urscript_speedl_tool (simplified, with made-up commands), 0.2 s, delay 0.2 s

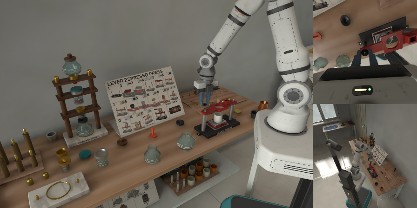R 231 548 1023, 0 100 0, 96 0 29, 22. Base. Camera 717, -1 47 88, 100 2 0

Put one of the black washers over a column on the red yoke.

speedl(in_tool([-0.043, -0.001, 0.021, 0.00, 0.00, 0.00]), a=5)
rq_move(217)
set_base([0.000, 0.000, 0.00])
